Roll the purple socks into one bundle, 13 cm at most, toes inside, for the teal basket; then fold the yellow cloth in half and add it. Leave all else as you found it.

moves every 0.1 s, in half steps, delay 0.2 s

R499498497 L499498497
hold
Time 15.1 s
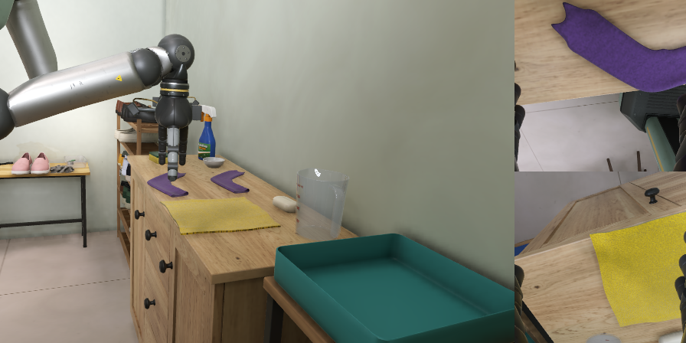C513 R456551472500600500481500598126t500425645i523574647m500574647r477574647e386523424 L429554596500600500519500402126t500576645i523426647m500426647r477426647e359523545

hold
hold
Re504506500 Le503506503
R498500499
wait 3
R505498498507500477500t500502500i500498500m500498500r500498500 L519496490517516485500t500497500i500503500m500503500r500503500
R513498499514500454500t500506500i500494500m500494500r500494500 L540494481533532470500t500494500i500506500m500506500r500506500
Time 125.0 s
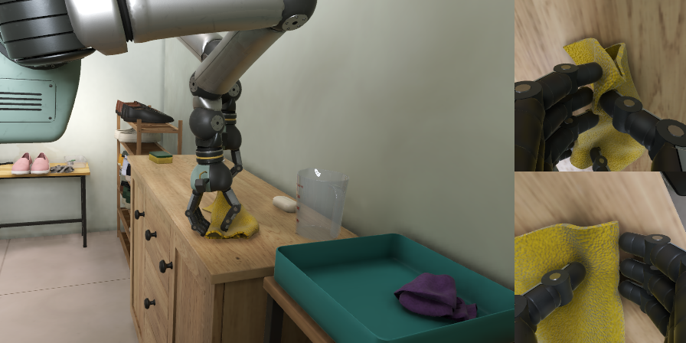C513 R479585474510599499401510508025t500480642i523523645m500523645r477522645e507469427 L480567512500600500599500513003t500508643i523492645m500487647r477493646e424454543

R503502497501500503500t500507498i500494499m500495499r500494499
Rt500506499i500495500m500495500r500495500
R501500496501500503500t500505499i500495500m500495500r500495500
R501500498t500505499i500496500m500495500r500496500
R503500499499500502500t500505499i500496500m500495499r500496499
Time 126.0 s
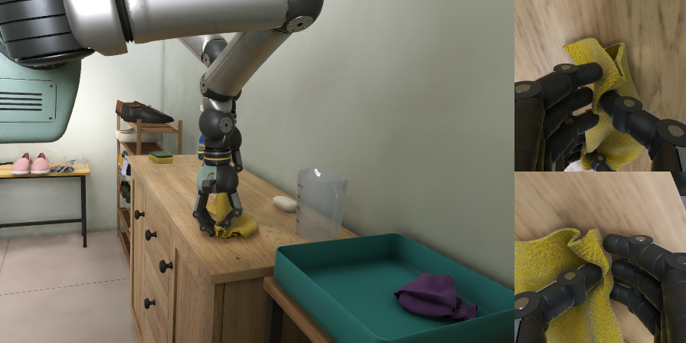C513 R481585474505600500400505508005t500492641i523511645m500516645r477511645e508470423 L480567512500600500599500513003t500508643i523492645m500487647r477493646e424454543

Rt500506498r500496499
Rt500507498r500496499
Ri500497499
Rm500491498r500496499
Rt500507497i500496499r500495499
R499504497
Rt500508497m500490497
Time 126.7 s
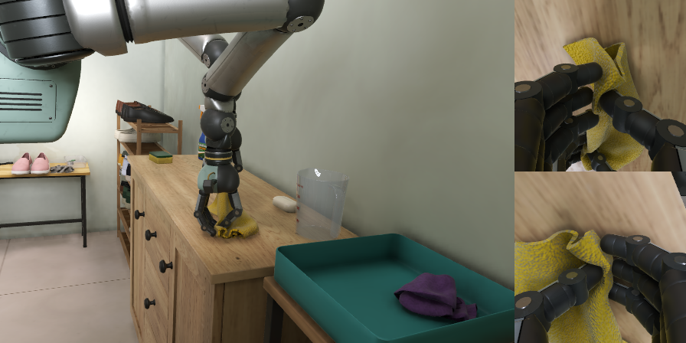C513 R481585474504600500400504508004t500493641i523509644m500515646r477509645e509470423 L480567512500600500599500513003t500508643i523492645m500487647r477493646e424454543

hold
R499502497t500507497 Li500501500
R499492497t500505498i500498500m500491498r500497499 L498496499m500506498
R499480497t500504499i500499500m500492498r500498499 L498494499
R499466497t500503499 L498490499
R496456499500498500500m500493498r500499500 L496488499
R498448499500496500500t500503499e494464487 L494484498
R501446498500492500500i500499500e494460483 L492480499500496500500
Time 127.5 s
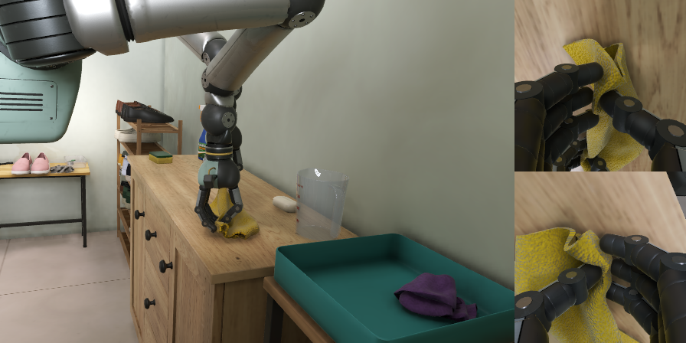C513 R481581474504600499400504508005t500492642i523509645m500515647r477508645e509467421 L480566512500600500599500513003t500508643i523493645m500487647r477493646e424453543

R503442497499484502500e494460476 L488472497500492500500
R505440498499476502500e493462474 L484464496500490500500
R508436497499470504500e492462471 L480460496500486500500
R508436497499470504500e492462471 L477458498500486500500t500496499
R508440497499472502500t500503499e491466475 L480460496500486500500
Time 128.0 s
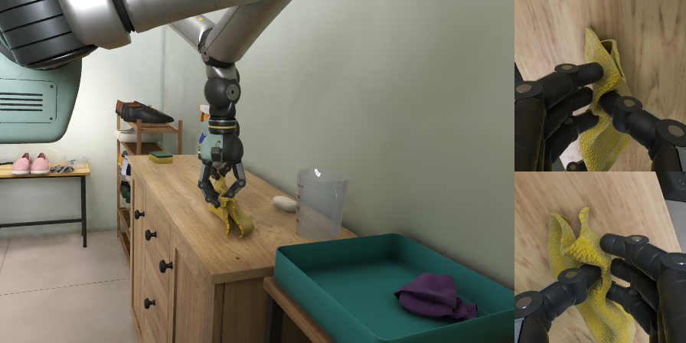C513 R482566474503600500400503496005t500492643i523509645m500515647r477508645e507456415 L478560511500600500598500518003t500508643i523493645m500487647r477493646e421450544

R508450497499474502500e491472479 L482466497499488502500
R505466498499482502500 L487476499499492502500m500507498
R502480501499490502500 L494486500500496500500i500501500r500501500
R500492500 L496494500
hold
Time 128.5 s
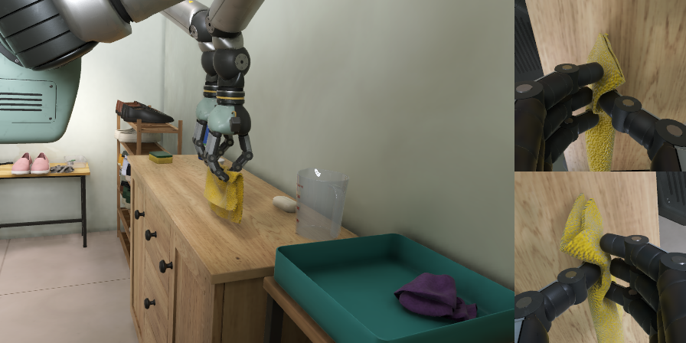C513 R485552473500600500404500472005t500492643i523509645m500514647r477508645e505448408 L473550511500600500596500529003t500508643i523493645m500487647r477493646e416444546

R498498499 Lt500496498
hold
hold
hold
hold
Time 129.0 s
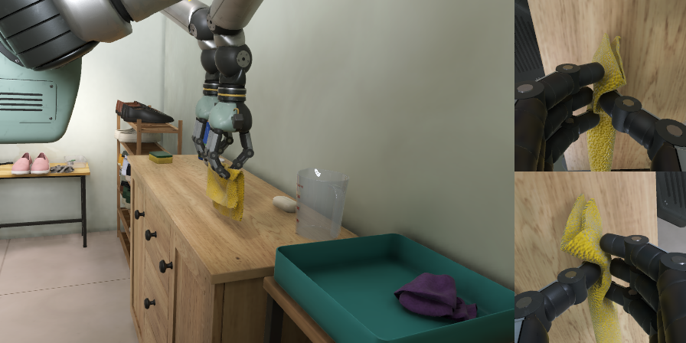C513 R485551473500600500404500470005t500492643i523509645m500514647r477508645e504447408 L473550511500600500596500530003t500508644i523494645m500487647r477494646e415444546

L496500499
hold
hold
hold
hold
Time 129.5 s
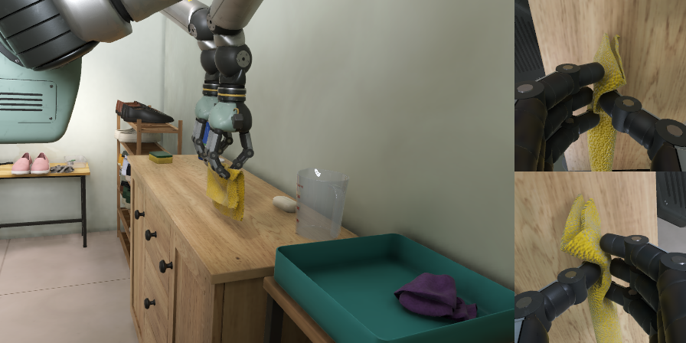C513 R485551473500600500404500470005t500491643i523509645m500514647r477508645e504447408 L473550511500600500596500530003t500508643i523494645m500487647r477494646e415444546

hold
hold
hold
hold
hold
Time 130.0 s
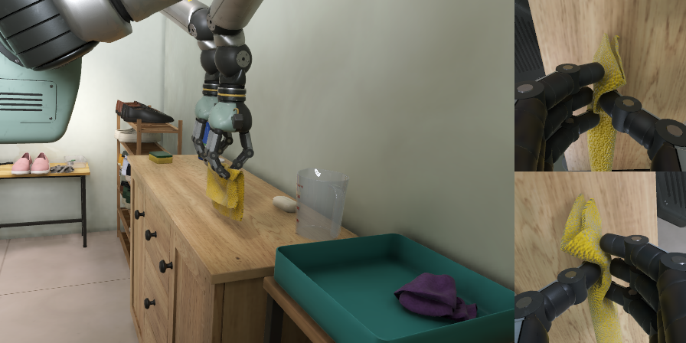C513 R485551473500600500404500470005t500492643i523509645m500514647r477508645e504447408 L473550511500600500596500530003t500508643i523494645m500487647r477494646e415444546

hold
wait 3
R510492491500492500500 L503492488500492500500
R524486483500486500500 L508486473500486500500
R535482475500480500500 L512482459500480500500
R542478469498474499500 L515478450500474500500
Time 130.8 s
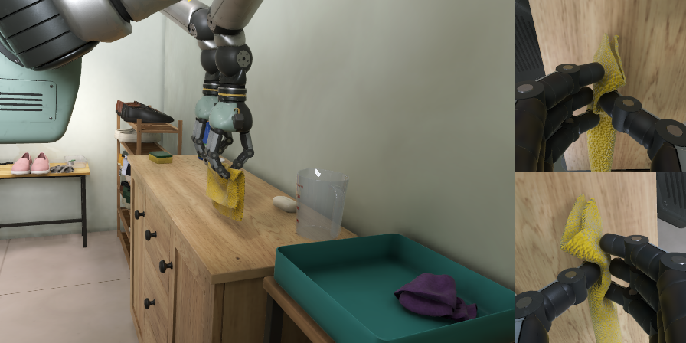C513 R487550472500600500406500467005t500491643i523509645m500514647r477508645e505447405 L473549509500600500594500533003t500508643i523494645m500487647r477494646e416444544

R551474464499470497500 L519474441500470500500
R556474462501468498500 L520474439500468500500e529496460
R558476461500466500500 L521476435500466500500e530496456
R558478461498466499500 L521478435500466500500e530500456
R559480463499468497500 L520482437500468500500
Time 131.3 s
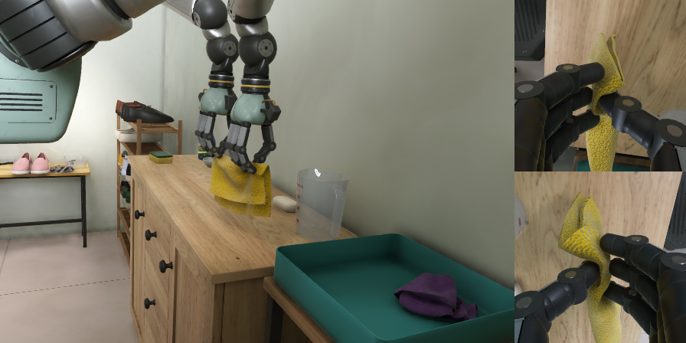C513 R500545463500600501418500443005t500491643i523509645m500514647r477507645e504445392 L479543495500600500582500557003t500508643i523494645m500487647r477494646e423443535

R552484467498470499500e493494474 L517486445500470500500
R542486474498474499500e494492483 L514488454498474499500
R531490480499480497500 L509490465499480497500
R518494486499488497500 L504492478501488498500
R509496493498494499500 L500496489500494500500
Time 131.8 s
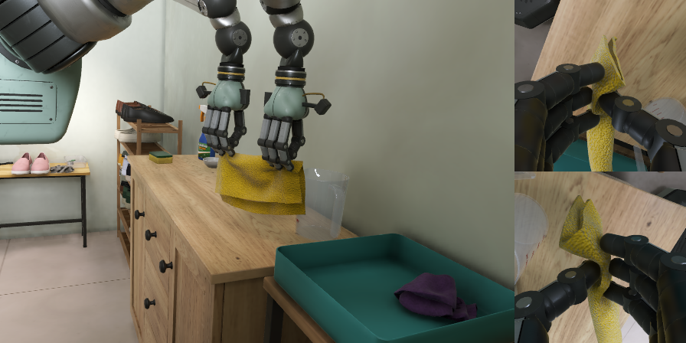C513 R515541455500600500436500423005t500491643i523509645m500514647r477507645e503443384 L485539479500600500564500577003t500508643i523494645m500487647r477494646e430444525

hold
L498498499
R496498500501500498500
hold
hold
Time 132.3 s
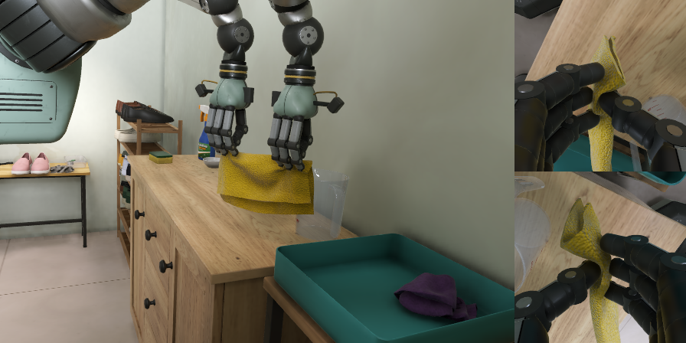C513 R517540453500600500440500420005t500491643i523509645m500514647r477507645e503443384 L485539477500600500560500580003t500508643i523494645m500487647r477494646e431444524

hold
hold
B500499493
B500496481
B500492466
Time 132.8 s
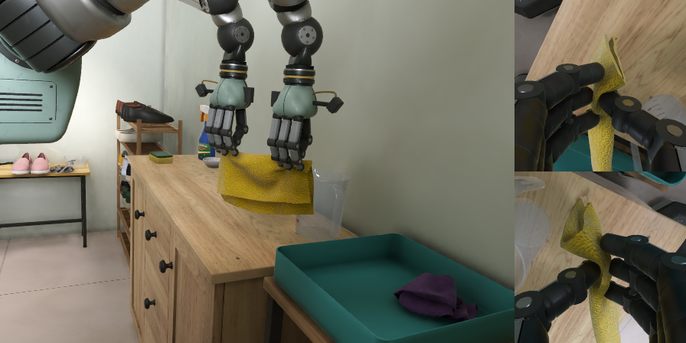C513 R517540453500600500440500420005t500491643i523509645m500514647r477507645e502443383 L486539477500600500560500580003t500508643i523494645m500487647r477494646e431444523

R500498496 B501489453
B501487443
B500485434
B500483429
B500483427
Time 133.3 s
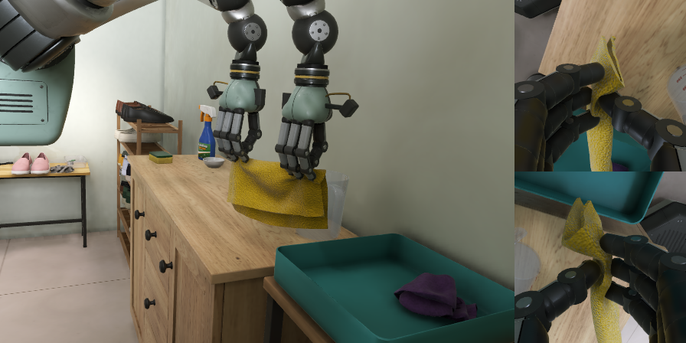C513 R522540426500600500428500431005t500491643i523509645m500514647r477507645e494443356 L494539455500600500572500569003t500508643i523494645m500487647r477494646e450444507

B500484430
R497498503500500500500 B500485434
B500487443
B500490454
B500493465
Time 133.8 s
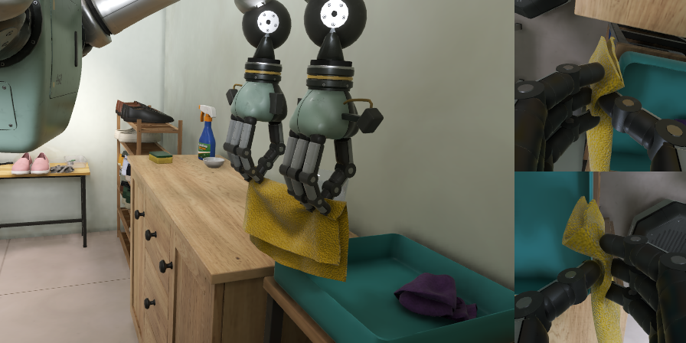C513 R519540381500600500412500452005t500491643i523509645m500514647r477507645e475443322 L500539416500600500588500547003t500508643i523494645m500487647r477494646e471444480

B500496479
hold
hold
hold
hold
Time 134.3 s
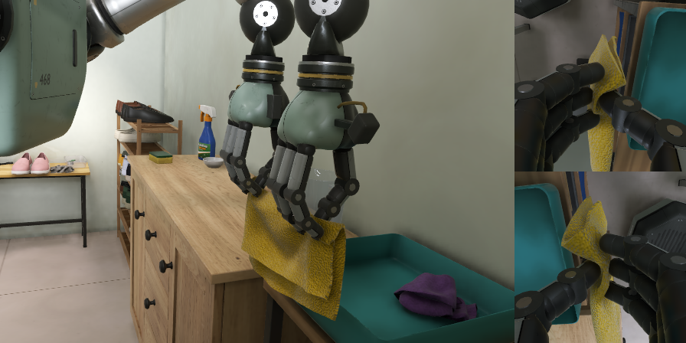C513 R516540367500600500408500460004t500491643i523509645m500514647r477507645e469443315 L500539404500600500592500539003t500508643i523494645m500487647r477494646e476444472

hold
hold
hold
hold
hold
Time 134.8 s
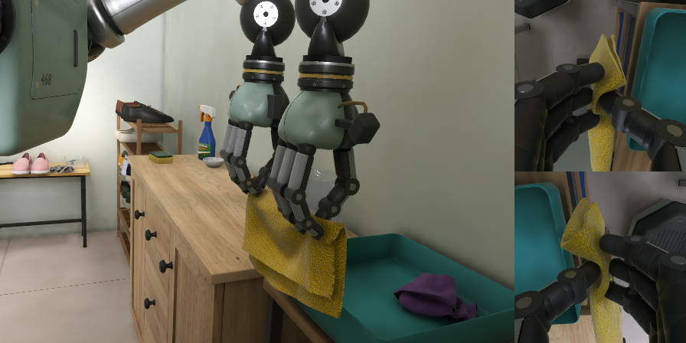C513 R516540367500600500408500460004t500491643i523508645m500514647r477507645e469443314 L500539404500600500592500540003t500508643i523494645m500487647r477494646e476444472

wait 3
R497498501
hold
R500510504 L500510504
R505530508 L506530511
R516548515 L517548517
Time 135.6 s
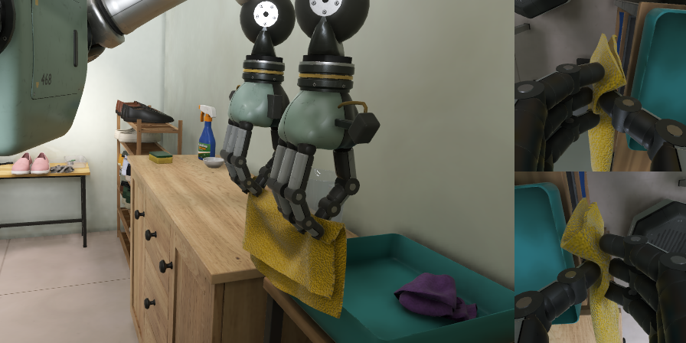C513 R516540368500600500408500460004t500491643i523508645m500514647r477508645e469443314 L500539404500600500592500540003t500508643i523494645m500487647r477494646e476444472

R531558521500502500500e545548522 L530560522
R544554526e548548532 L543556528500502500500
R556542528 L555542530
R562530528 L561532530
R562524528 L563528531
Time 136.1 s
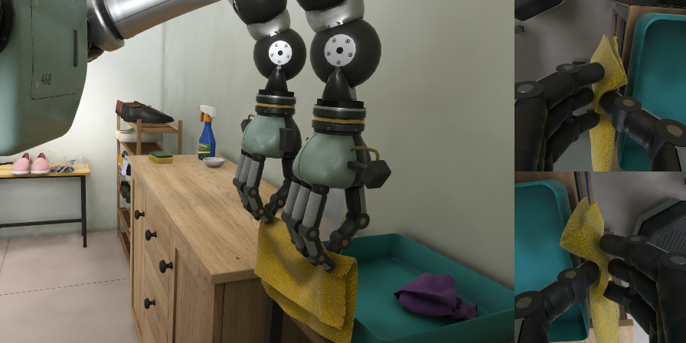C513 R524554373500600500408500461004t500491643i523508645m500514647r477508645e480453323 L509553409499600500592500539003t500508643i523494645m500487647r477494646e480453473

R561528526e540540552 L562530528
R559532525499500497500e538548551 L556534526
R555538524 L553538523
R551538522 L549540523
R548538521 L547540523
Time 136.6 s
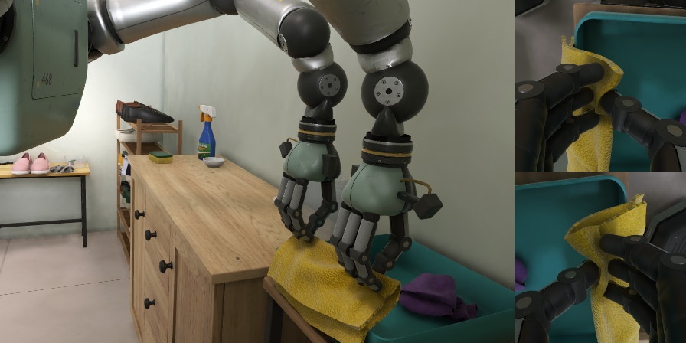C513 R540562379499600500408500461004t500491643i523508645m500514647r477508645e488460334 L524561416499600500592501539003t500508643i523494645m500487647r477494646e482459472

R541538520 L543542521
R538538517e521550551 L538540519
R537534516e518554552 L536534518
R533528515 L533528515e506546485
R529520514 L528522515e505550483
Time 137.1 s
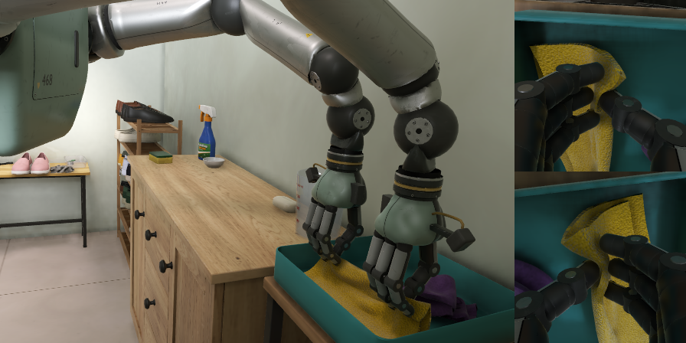C513 R553574385500600500408500461004t500491643i523508645m500514647r477508645e494471348 L537572422499600500592501539003t500508643i523494645m500487647r477494646e485469468

R523510511 L523512513e503542482
R514504508 L512506509e500524485
R505502504 L503502503
L499498502
hold
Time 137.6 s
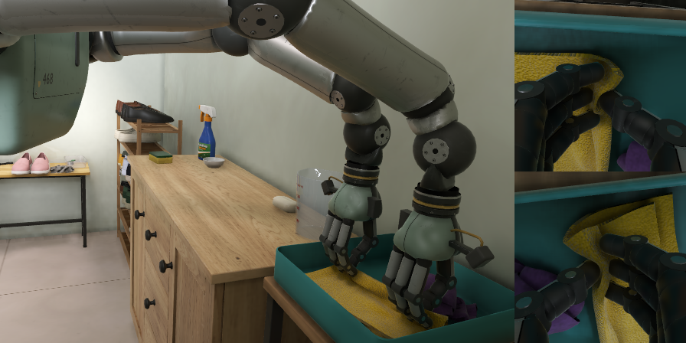C513 R561579388500600500408500461004t500491643i523508645m500514647r477508645e496479359 L545578425499600500592501539003t500508643i523494645m500487647r477494646e486478464

hold
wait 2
R496496499
R494496498
R494498498
hold
